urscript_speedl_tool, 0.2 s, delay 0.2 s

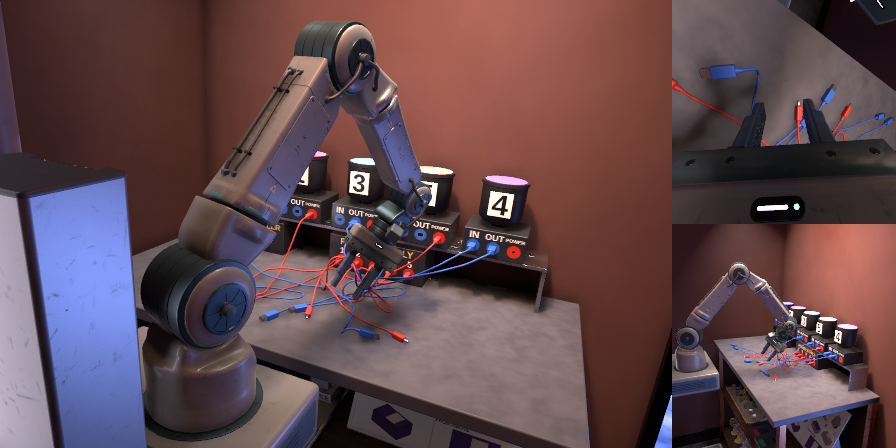R 46 414 883, -51 84 -21, -85 -52 -2, 43. Base. Camera 502, 2 30 95, 100 -6 0

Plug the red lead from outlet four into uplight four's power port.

speedl(in_tool([-0.059, 0.047, 0.018, 0.88, 0.50, -0.20]), a=5)
rq_move(156)
set_base([0.000, 0.000, 0.00])
